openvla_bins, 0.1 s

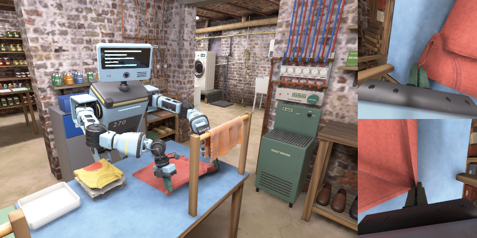R -45 335 985, 24 97 8, 72 -12 -69, 3. L 215 265 1172, 34 94 -4, -68 28 67, 3. Base. Camera 1478, 1 -95 -32

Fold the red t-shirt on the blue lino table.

128 128 128 127 128 127 0 129 130 128 127 128 127 11 128 128 128
